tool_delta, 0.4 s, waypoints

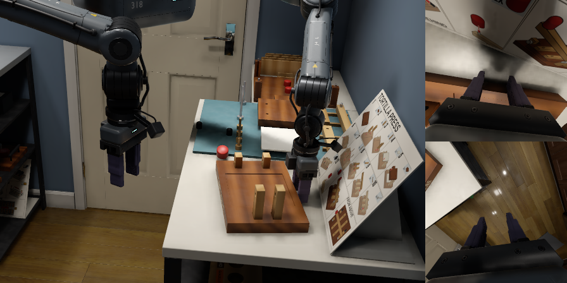R -153 561 950, 0 100 0, -45 0 -89, 44. L 276 741 1204, 1 100 0, 9 0 -100, 50. Base. Camera 759, 2 45 89, 100 -5 0

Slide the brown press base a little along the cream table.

R500501500500499500500 L474500500500499501499 B500500500
